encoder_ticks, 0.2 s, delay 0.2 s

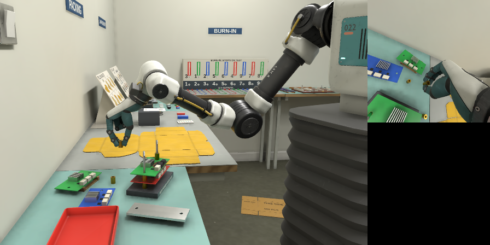R joints 25 19 95 -3 -89 35, 530 -407 921, -1 1 -100, 77 -63 -1, 6, tips 16 35 124, 24 56 125, 6 55 125, -10 42 58, -22 41 53. Torso joints 364. Base. Camera 757 499 1190, -42 -88 -22, -90 43 0
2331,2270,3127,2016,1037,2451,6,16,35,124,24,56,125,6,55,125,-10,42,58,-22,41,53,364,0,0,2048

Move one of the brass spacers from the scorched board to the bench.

2287,2264,2998,2004,1210,2476,0,17,41,122,23,52,124,6,54,124,-10,43,57,-22,41,53,364,0,0,2048
